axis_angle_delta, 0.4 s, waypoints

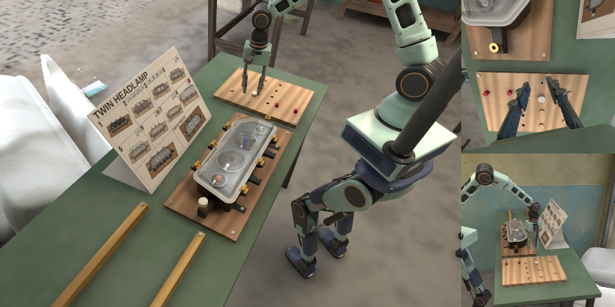R 465 278 96, 0 0 -100, 64 77 0, 43. Base. Camera -310 866 765, 56 -37 -74, -49 -87 6

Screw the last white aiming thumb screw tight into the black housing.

position: 5.8 -6.0 -4.3; rotation: 0.00 -0.01 1.00 16.6
